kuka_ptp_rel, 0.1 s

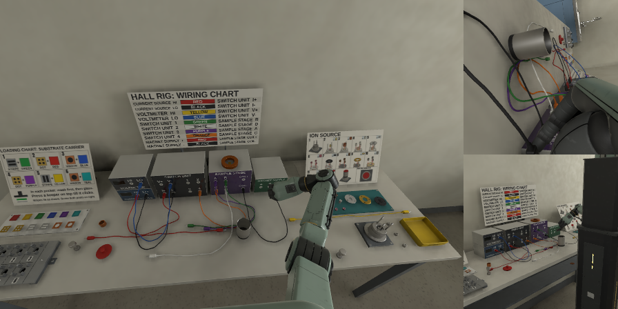R joints -56 43 50 54 -101 -147, 274 624 92, -23 60 -76, -95 -30 4, 0, tips 19 42 149, 22 68 151, 8 54 76, -13 52 68. Torso joints 704. Base. Head 86 42. Camera 36 84 841, 5 74 -67, 100 -7 0

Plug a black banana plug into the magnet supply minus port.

PTP_REL {A1 -0.25, A2 1.52, A3 -4.13, A4 -0.28, A5 1.77, A6 -1.96}
SET_thumb({thumb_x 1.4, thumb_y -0.1, thumb_z 0.1})
